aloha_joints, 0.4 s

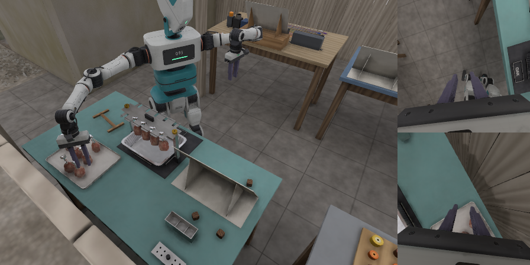R joints 96 62 -102 35 -79 75 -19, 529 -674 170, 24 -5 -97, -17 -99 1, 39. L joints 110 65 -82 123 -68 107 -98, 340 270 300, 0 0 -100, 33 -94 0, 38. Torso joints 388. Base. Camera 1424 -470 1091, -65 30 -70, 43 90 -1
[1.914, 1.128, -1.430, 2.145, -1.187, 1.862, -1.719, 0.30, 1.679, 1.088, -1.785, 0.613, -1.372, 1.311, -0.327, 0.30, 0.388, 0.000, 0.000, 0.000]

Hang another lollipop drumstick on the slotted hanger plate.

[1.913, 1.126, -1.430, 2.146, -1.188, 1.860, -1.717, 0.30, 1.681, 1.096, -1.785, 0.621, -1.373, 1.311, -0.327, 0.30, 0.388, 0.001, 0.000, -0.153]
